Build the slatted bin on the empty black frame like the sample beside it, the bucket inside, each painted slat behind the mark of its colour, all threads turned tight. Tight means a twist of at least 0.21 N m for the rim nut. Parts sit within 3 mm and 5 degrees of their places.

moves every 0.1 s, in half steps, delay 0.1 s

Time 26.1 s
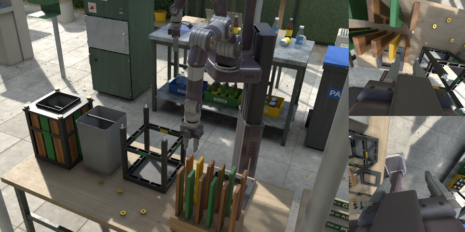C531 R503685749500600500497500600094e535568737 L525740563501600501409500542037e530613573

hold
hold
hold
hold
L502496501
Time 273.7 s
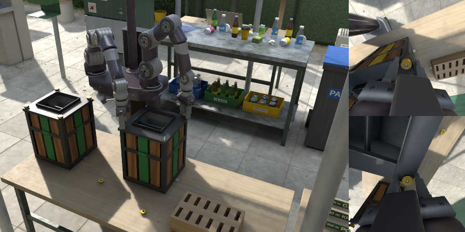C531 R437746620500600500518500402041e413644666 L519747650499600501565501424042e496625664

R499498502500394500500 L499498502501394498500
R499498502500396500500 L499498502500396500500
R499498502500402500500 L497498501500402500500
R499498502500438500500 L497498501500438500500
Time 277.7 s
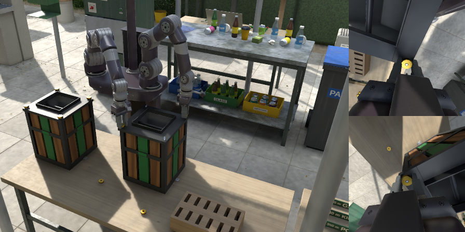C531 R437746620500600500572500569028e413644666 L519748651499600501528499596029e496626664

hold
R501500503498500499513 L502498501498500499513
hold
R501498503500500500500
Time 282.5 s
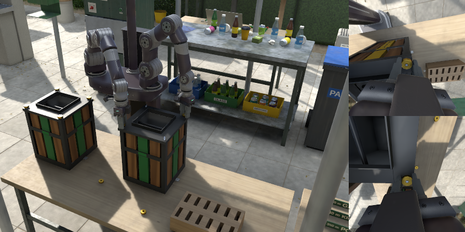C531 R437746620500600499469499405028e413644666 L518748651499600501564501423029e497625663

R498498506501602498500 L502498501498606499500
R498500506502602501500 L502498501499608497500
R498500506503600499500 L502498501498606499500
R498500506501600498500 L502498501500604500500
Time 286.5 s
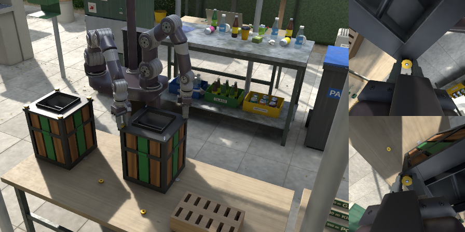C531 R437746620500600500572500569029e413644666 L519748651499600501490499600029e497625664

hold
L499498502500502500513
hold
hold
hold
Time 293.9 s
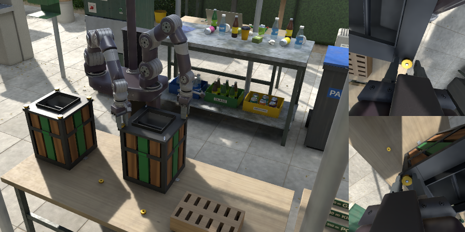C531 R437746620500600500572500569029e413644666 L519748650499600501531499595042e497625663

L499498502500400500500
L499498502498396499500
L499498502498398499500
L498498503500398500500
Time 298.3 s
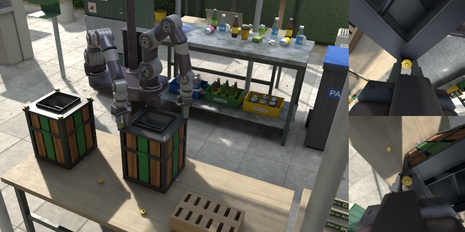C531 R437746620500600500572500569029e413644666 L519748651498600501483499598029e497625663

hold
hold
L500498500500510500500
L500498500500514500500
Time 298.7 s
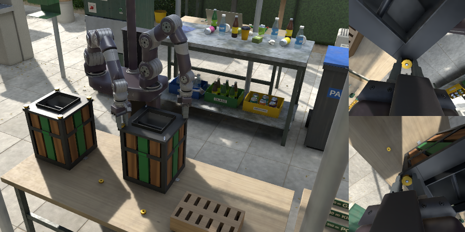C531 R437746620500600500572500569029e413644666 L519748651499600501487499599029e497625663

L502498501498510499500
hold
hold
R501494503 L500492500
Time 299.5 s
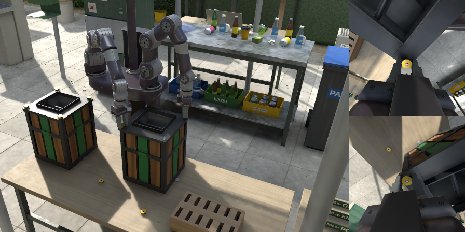C531 R437746620499600500572500569029e413644666 L519747651498600501494499600029e497625664

hold
R501490503498500499521 L500492500498500499521
hold
hold
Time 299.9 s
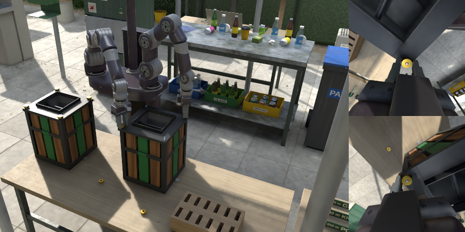C531 R437746620500600499572501569043e413644666 L519746650499600501494499600048e496625664

hold
R499496502 L499498502
R499486502 L499486502500502500500
R499474502500498500500 L496472502
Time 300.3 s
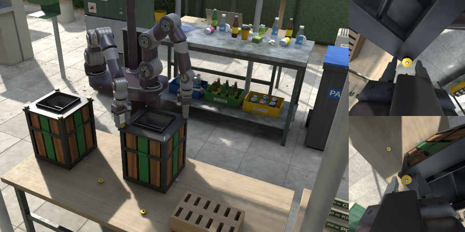C531 R437744620500600500572500569050e413643667 L519746650499600501494499600050e496624664

R494460501500494500500 L493458500500504500500
R488452504501494498500 L490452493500506500500e469474513
R469464506501494498500e477476516 L474464478500508500500e477476499
R449480511500494500500 L458482462499508502500
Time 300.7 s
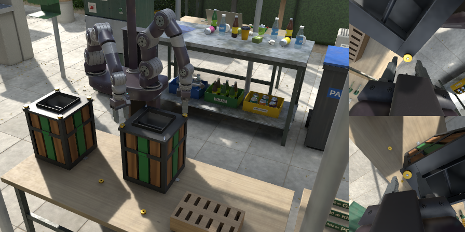C531 R435736621501600500570500572050e411639669 L517737649500600501498499600050e489619668

R425490515500492500500 L440492445499508502500
R408494518500492500500 L429494433500508500500
R398496518500490500500 L421494428499510502500
R397496520501490503500 L417494430499512502500
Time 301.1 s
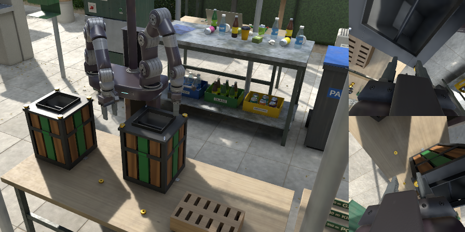C531 R418734624501600500565500576050e402634673 L504735636500600501505499600050e484617664

R400494517501490503500 L415494433499512502500
R398496516501490503500 L412496438498510503500
R396498515502490501500 L408498447498510503500
R396496512502490501500 L404496452498512503500
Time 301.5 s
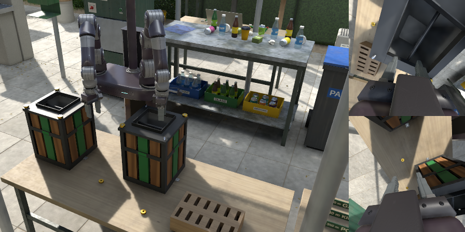C531 R397734627501600500559500580050e391630676 L486734622500600502513498599050e477618658

R395496509499490502500 L399496461498512503500
R397498510499490502500 L399496468498510503500
R398498508501490503500 L396498476498510503500
R400498505501492503500 L393498483501510503500
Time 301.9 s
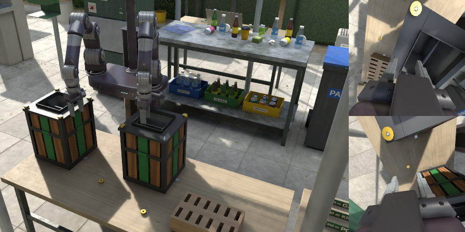C531 R374734629501600500553500585050e381628678 L465734614501600501521499598050e469619653

R413498504499492502500 L393500491501512503500
R430498504499494502500 L394502493499512504500
R453498502501496503500 L393508498499512504500
R473500501 L397516498499510502500
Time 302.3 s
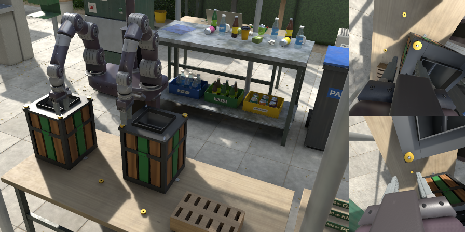C531 R357733630501600500549500587050e372629678 L442734611501600501529499596050e459621650

R487500501 L400528498499512502500
R496498502500498500500 L403540497501514503500
L413554500501514503500
L423566499501514503500
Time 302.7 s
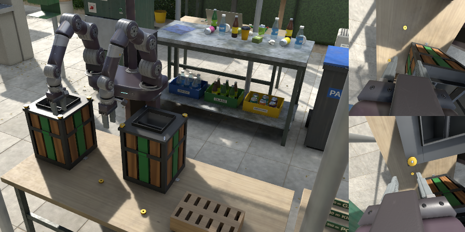C531 R354734630500600500547500588050e370630677 L421742610501600501538499592050e446626645

R502498501 L438576499501514503500
L452582499498512503500
L466588501498512503500
L476590500499512502500
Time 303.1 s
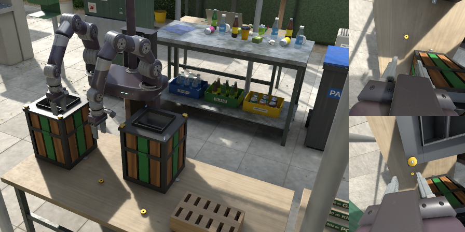C531 R354734629500600500547500588050e370630677 L408759610501600501547499588050e433639637

L486594500499510502500
L492596502499510502500
L497598501499510502500
L502596501499510502500
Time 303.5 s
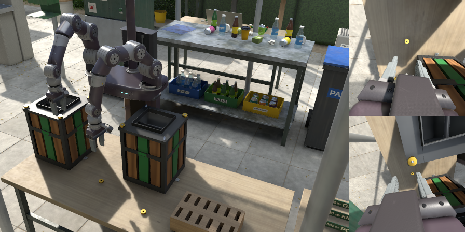C531 R354734630500600500547500588050e370630677 L405779610501600502554498584050e425655631

L502596501499510502500
L502596501497510501500
L502596501497510501500
L502596501499508502500
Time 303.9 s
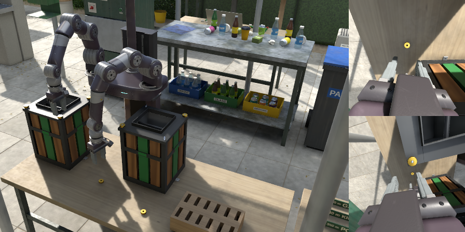C531 R354734630500600500547500588050e370630678 L405800610501600501561498580050e420674627

L503596502499508502500
L504596501499510502500
L502586501499510502500
L502570501499506502500
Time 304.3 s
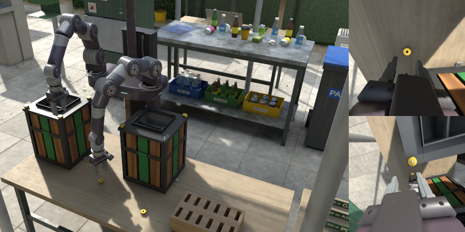C531 R354734630500600500547500588050e370630678 L405821610501600502566498575050e419694625

L503550502497504501500
L503530502
L502512501499502502500
L502504501
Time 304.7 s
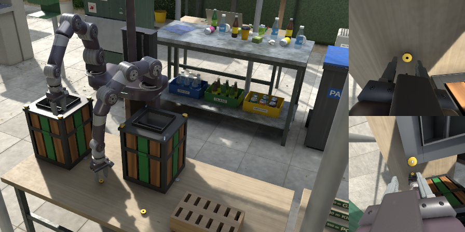C531 R354733630500600500547500588050e370630678 L405831610501600501568498573050e420706626

hold
hold
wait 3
R504498501 L502498501
hold
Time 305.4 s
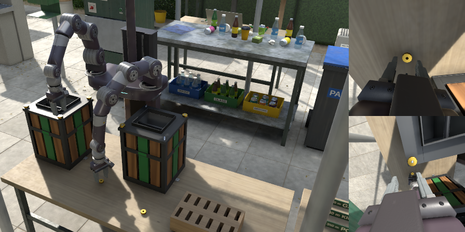C531 R354734630500600500547500588050e370630677 L405831610500600501568499573050e420707626

hold
hold
L498502503
L496510507
L494520508
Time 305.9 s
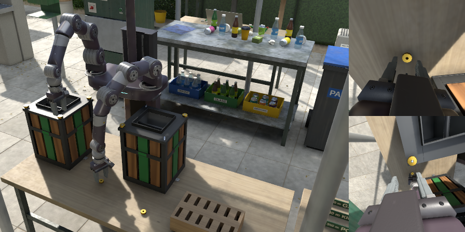C531 R355733629500600500547500588050e371630677 L405831610500600501568499573050e420707626

L497526505
L499520502
L502512501
L502506501
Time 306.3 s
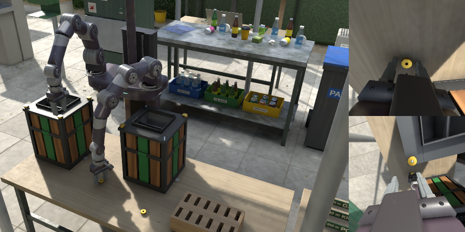C531 R355733629500600500547500588050e371630677 L404836611501600501568499573050e420712628

hold
hold
L499498502500500500460
L501498503500500500460
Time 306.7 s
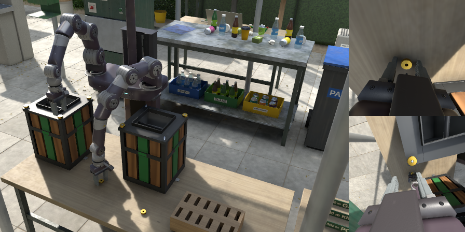C531 R355733629500600500547500588050e371630677 L404837611501600501568499573050e420714628

L502498501500500500460
L500498500500500500490
L500496500500500500490
L502484501500496500490
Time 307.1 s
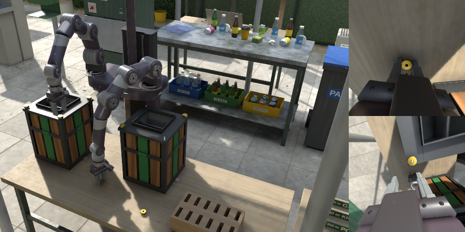C531 R355733629500600500547500588050e371630677 L404837611501600501568499573029e420714628

L502468501499490502500
L502442501500482500500
L500418500500474500500
L498402499501468498500
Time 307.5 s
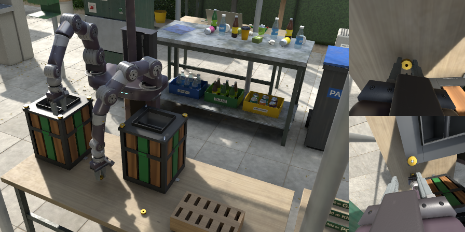C531 R355734629500600500547499588050e371630677 L404828611500600500561500580029e419706627

L498394499501466498500
L496390495501464498500
L494392494501464498500
L493392493501466498500
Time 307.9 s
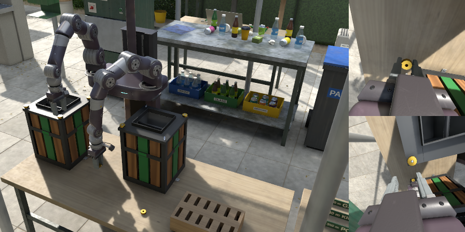C531 R355734629500600500547499588050e370630677 L403805610500600500538500593029e419684626

L490392491502466501500
L488392489502464501500
L487394487501464498500
L486392486501466498500
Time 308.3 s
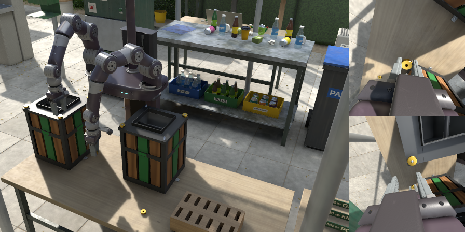C531 R355734629500600500547499588050e370630677 L401782608500600500512500599029e422664629

L485392487503466499500
L486394486502464501500
L486394486500464500500
L488394489501466498500
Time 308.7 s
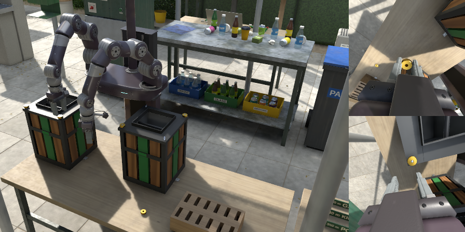C531 R355734629500600500547499588050e370630677 L397759604499600500486500599029e426647634

L493398493501466498500
L506414506500464500500
L520430521502464501500
L531454533502468501500
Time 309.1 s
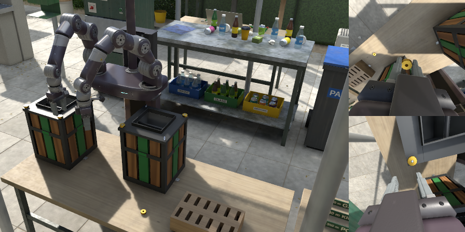C531 R355734629500600500547499588050e370630677 L397739604500600499460501592029e432635640

L535474538501472498500
L529488532501482498500
L520494521500490500500
L510498509
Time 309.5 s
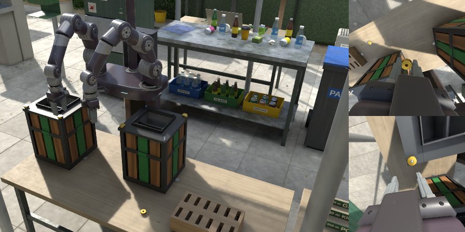C531 R355733629500600500547499588050e370630677 L403734610500600499445500584029e438628647

L504498505
hold
hold
hold
L502498501 B500504500
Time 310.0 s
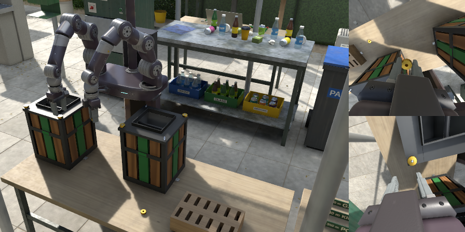C531 R355733629500600500547500588050e370630677 L404734611500600499444500583029e439627648

B501510500
B501517500
L507498497502500501500 B501525499
B501532499
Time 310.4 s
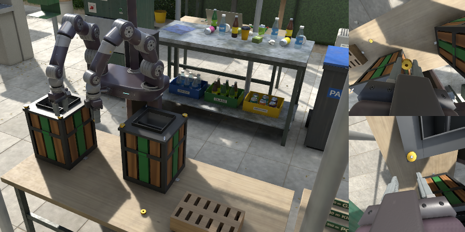C531 R359734627501600500547499588050e374630675 L408734609500600499444500583029e442628646

B502538499
B502544500
B503550499
B503555499
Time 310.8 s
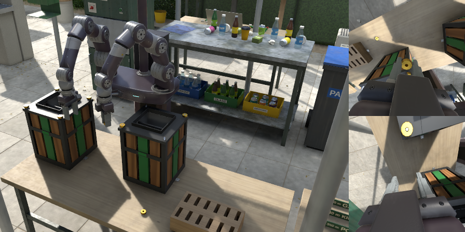C531 R375734619501600500548500588050e388630668 L424734601500600500444500583029e457628638

B503559499
B503563499
B503566499
B503568499
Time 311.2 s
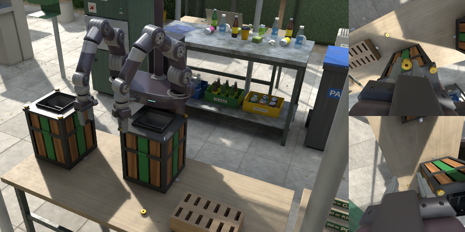C531 R398734607500600500548500588050e411630656 L447734588500600500445500583029e479628626

B503570499
B504571499
B504571499
B504571499
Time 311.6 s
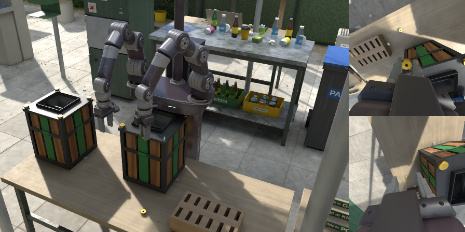C531 R425733592500600500548500588050e438630642 L474734573500600500445500583029e506628611

B503570499
B503567499
L502498504 B503564499
B503562499
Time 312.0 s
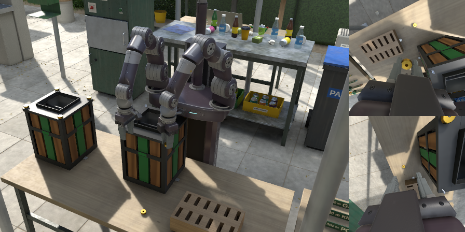C531 R452733578500600500548500587050e465630628 L501734559499600500445500584029e533628597

B503557499
B503552499
B502547499
B502541499
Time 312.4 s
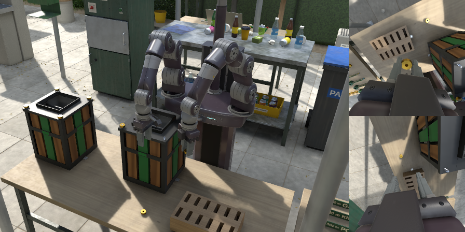C531 R473733566500600500549500587050e487630616 L522734547499600500445500584029e555628585

B502534499
B501528500
B501521500
B501514500
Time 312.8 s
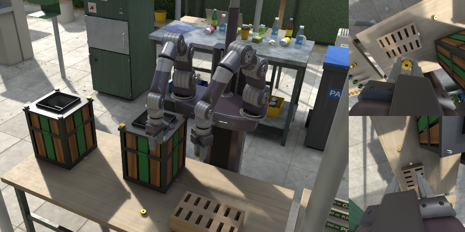C531 R485733560500600500549500587050e501630608 L535734541499600500446500584029e568628577

B500507500
hold
hold
hold
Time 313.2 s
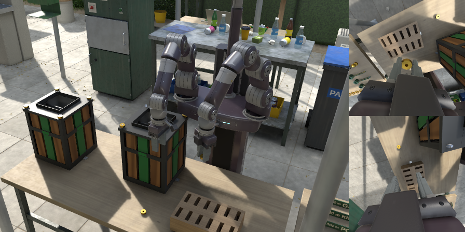C531 R488733559500600500549500587050e504630606 L537734540500600500446500584029e572628575

hold
hold
R496498509500496500500
R488502521500490500500
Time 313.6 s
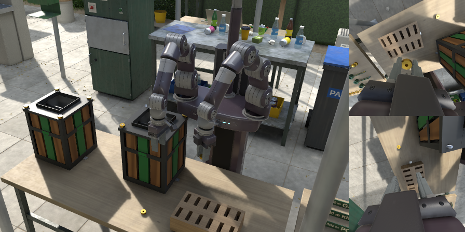C531 R487734559500600500548499587050e504630607 L537734540500600500446500584029e572628575

R478514529500482500500
R473528530500476500500
R473548518499470502500
R477568502499468502500
